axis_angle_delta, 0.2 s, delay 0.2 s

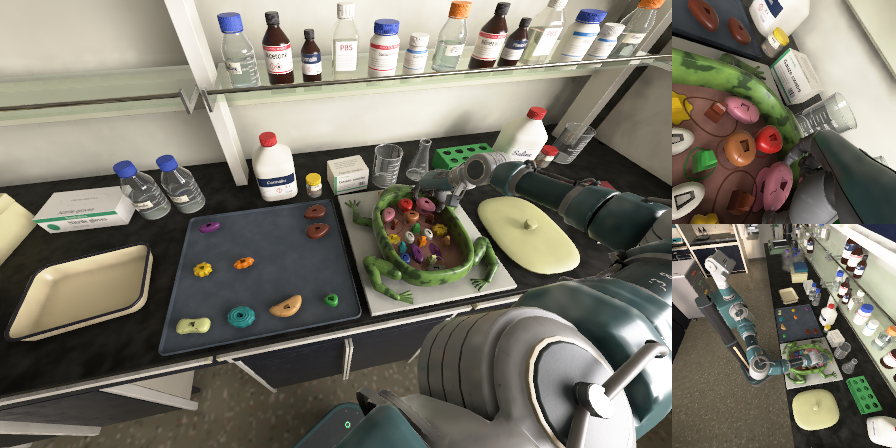R 375 -605 58, 3 -20 -98, 99 15 0, 38, tips 14 12 124, 15 84 125, 6 44 65, -10 42 58, -21 41 52. Base. Head -38 49. Camera 112 -54 601, 51 -40 -76, -61 -79 0

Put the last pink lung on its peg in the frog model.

position: -0.1 -0.1 -0.6; rotation: 0.02 0.02 -1.00 2.0; gripper: 2.2; thumb: 0.2 0.7 0.0; index: 0.0 -0.6 0.0; middle: 0.0 0.0 0.0; ring: 0.0 -0.1 0.0; little: 0.1 0.0 0.1
base: 0.0 0.0 0.0
head: 0.2 0.0
